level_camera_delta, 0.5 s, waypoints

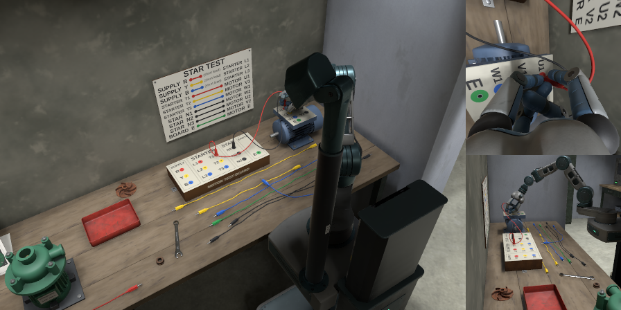R 184 1074 1513, -36 82 45, 36 -32 88, 0, tips 0 -13 158, 26 0 161, 0 -23 98, 9 0 139. Base. Camera 2006, -4 67 74, 100 7 0

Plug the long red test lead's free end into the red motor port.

R500504504500485499500t500492502i486500495m500500500r504500497 B500500500
